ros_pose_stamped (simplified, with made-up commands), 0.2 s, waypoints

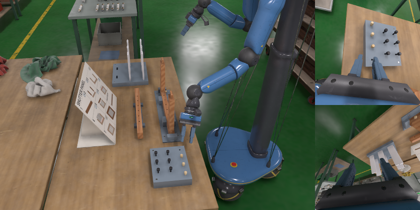R 425 -257 315, 47 -18 -86, 36 93 0, 72. L 473 521 90, 18 59 -78, 98 -7 18, 30. Base. Camera 596 1470 982, 1 -81 -59, -100 0 -2
right_pose: {position: {x: 0.4246, y: -0.2571, z: 0.3152}, orientation: {x: 0.178, y: 0.949, z: -0.049, w: 0.256}}
right_gripper: {position: 0.0715}
left_pose: {position: {x: 0.4735, y: 0.5213, z: 0.0904}, orientation: {x: -0.672, y: -0.664, z: -0.290, w: 0.155}}
left_gripper: {position: 0.0304}
base: {forward: 0.0000, left: 0.0000, turn_left: 0.000}

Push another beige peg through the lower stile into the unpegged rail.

right_pose: {position: {x: 0.4247, y: -0.2570, z: 0.3151}, orientation: {x: 0.178, y: 0.949, z: -0.050, w: 0.256}}
left_pose: {position: {x: 0.4875, y: 0.5555, z: 0.0971}, orientation: {x: -0.704, y: -0.615, z: -0.297, w: 0.195}}
base: {forward: -0.0001, left: -0.0001, turn_left: 0.000}
